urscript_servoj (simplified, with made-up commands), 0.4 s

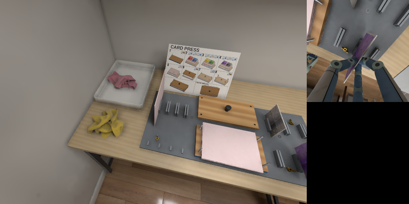R joints 45 39 87 6 50 41, 387 -405 137, -1 0 -100, 1 -100 0, 0, tips 0 -9 147, 6 4 147, -6 5 146. Torso joints 293. Base. Camera 44 227 738, 60 14 -79, 23 -97 0
servoj([0.7898, 0.6837, 1.5116, 0.0993, 0.8694, 0.7146])
rq_move(255)
set_thumb([0.000, -0.009, 0.147])
set_index([0.006, 0.004, 0.147])
set_middle([-0.006, 0.005, 0.146])
set_torso([0.293])
set_base([0.000, 0.000, 0.0000])

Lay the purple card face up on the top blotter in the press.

servoj([0.7422, 0.5436, 1.6227, 0.1856, 0.9525, 0.7114])
set_thumb([0.000, 0.001, 0.142])
set_index([-0.004, -0.003, 0.140])
set_middle([0.002, -0.002, 0.140])
